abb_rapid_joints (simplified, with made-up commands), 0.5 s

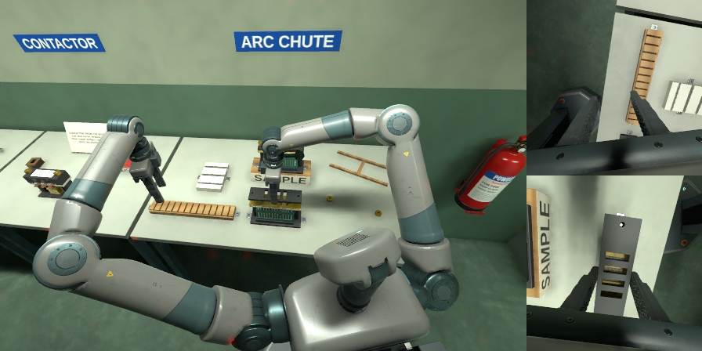R joints 134 2 -111 93 -45 74 4, 492 93 164, 0 0 -100, -95 31 0, 58. L joints -17 128 34 90 126 -101 -70, 498 483 278, 0 0 -100, 100 0 0, 60. Torso joints 566. Base. Camera -109 203 923, 68 -8 -73, -18 -98 -6
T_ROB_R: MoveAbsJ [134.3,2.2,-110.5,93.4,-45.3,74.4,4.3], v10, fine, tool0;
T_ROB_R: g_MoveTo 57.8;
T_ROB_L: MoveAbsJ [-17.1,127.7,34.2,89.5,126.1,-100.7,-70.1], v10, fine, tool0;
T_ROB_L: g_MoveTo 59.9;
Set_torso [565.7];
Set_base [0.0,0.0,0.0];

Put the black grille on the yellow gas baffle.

T_ROB_R: MoveAbsJ [133.8,2.1,-110.9,93.9,-45.8,73.6,4.6], v20, fine, tool0;
T_ROB_R: g_MoveTo 49.7;
